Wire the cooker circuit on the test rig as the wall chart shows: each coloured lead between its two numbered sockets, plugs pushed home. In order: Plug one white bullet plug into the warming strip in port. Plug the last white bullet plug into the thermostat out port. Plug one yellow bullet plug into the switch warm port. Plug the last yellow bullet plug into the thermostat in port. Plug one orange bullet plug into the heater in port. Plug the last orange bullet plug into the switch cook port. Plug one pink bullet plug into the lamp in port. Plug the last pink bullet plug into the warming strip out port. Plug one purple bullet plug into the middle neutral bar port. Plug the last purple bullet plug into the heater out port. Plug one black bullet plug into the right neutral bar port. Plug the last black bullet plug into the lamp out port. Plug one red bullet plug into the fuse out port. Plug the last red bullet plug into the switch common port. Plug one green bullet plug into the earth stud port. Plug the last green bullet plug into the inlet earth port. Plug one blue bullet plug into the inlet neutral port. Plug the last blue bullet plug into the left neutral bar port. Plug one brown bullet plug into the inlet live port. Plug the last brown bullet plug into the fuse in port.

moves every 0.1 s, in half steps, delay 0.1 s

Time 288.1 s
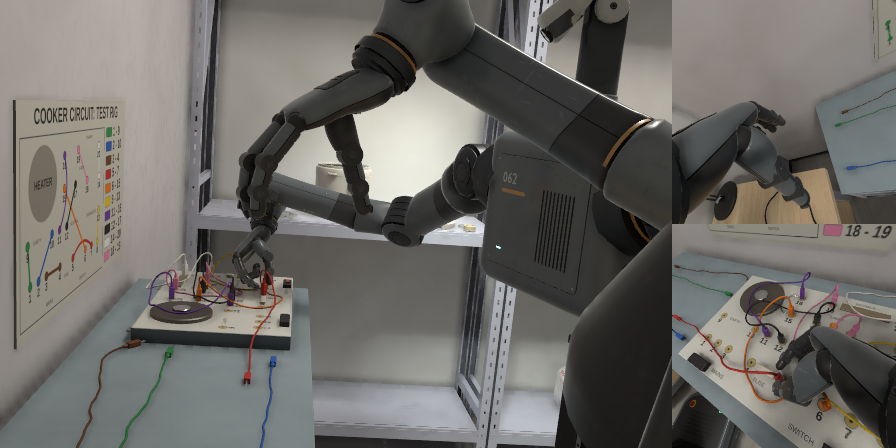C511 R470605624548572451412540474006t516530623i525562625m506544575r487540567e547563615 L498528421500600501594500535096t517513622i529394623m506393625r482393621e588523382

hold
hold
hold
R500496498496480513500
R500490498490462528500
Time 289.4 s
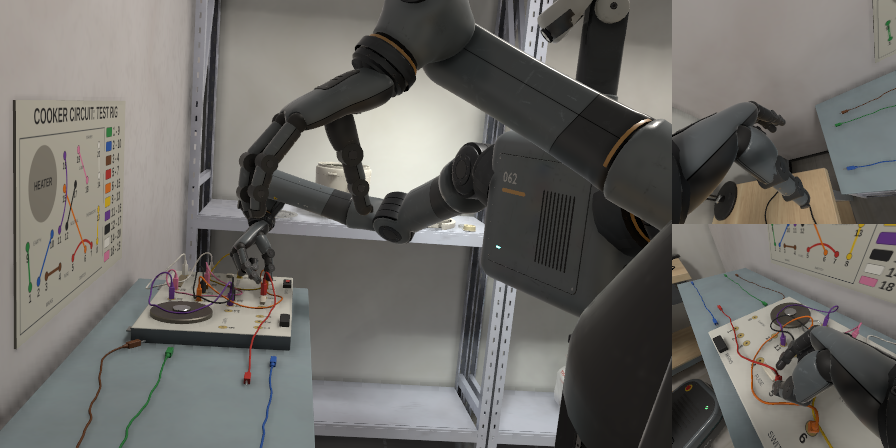C511 R470602623544580460421514441006t516530623i525562625m506544575r487540567e542561614 L498528421500600501594500535096t517513622i529394623m506393625r482393621e588523382

R502508500
R502514500
R502516500
R500514500
R500510500
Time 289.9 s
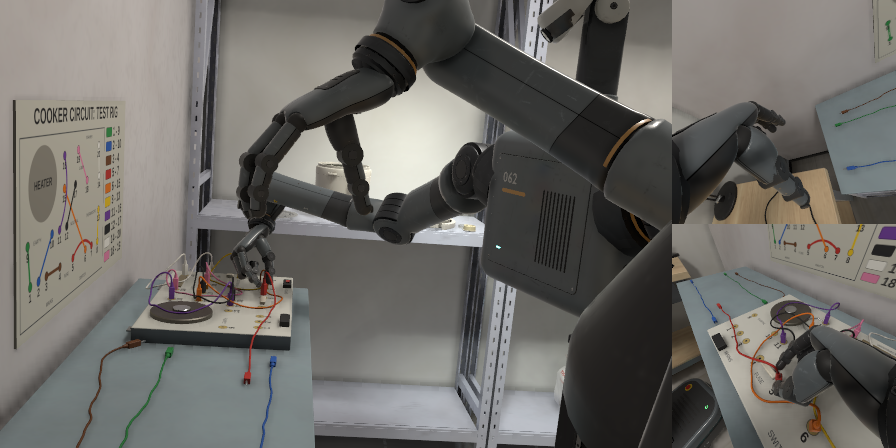C511 R470604623544580460421514441006t516530623i525562625m506544575r487540567e542562614 L498528421500600501594500535096t517513622i529394623m506393625r482393621e588523382

R500506500
hold
hold
hold
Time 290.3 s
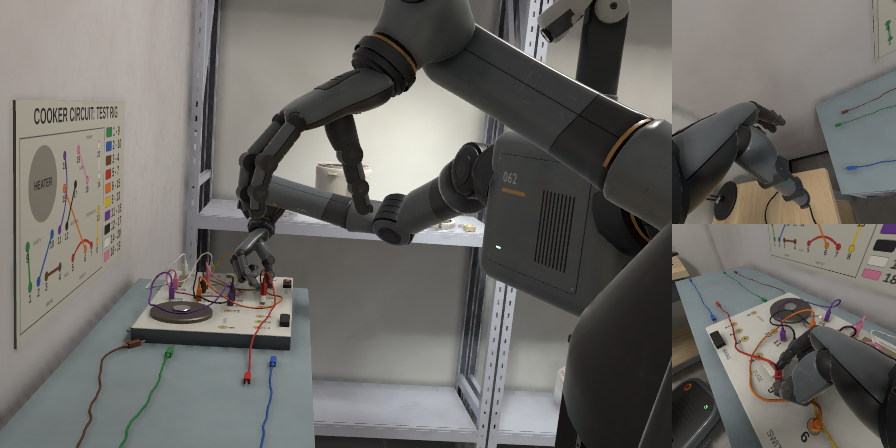C511 R470606623544580460420514441006t516530623i525562625m506544575r487540567e542562613 L498528421500600501594500535096t517513622i529394623m506393625r482393621e588523382

Rt501503500i500496500
hold
Rt500503500i499496500
Rt500503500i500496500
Ri500496500
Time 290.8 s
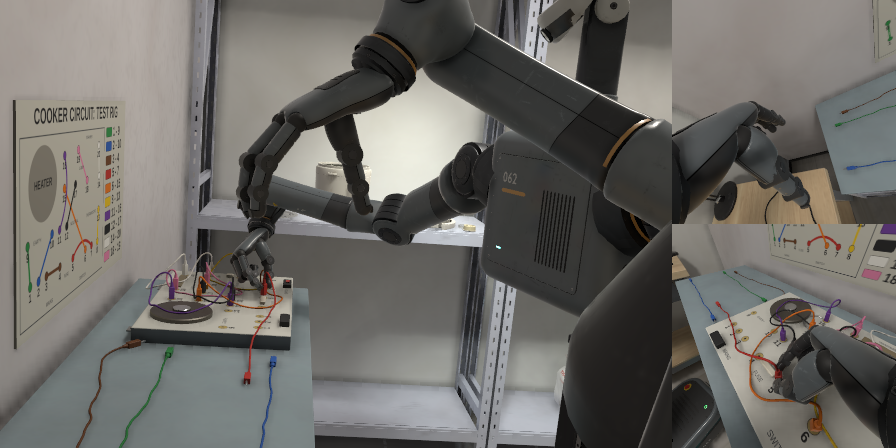C511 R470606623544580460420514441001t517533623i525558625m506544575r487540567e542562613 L498528421500600501594500535096t517513622i529394623m506393625r482393621e588523382

Rt500499500i500499499
Rt501508498i499492497m500500499r500500499
Rt502517494i499484493m500500497r500500497
Rt503522491i499480490
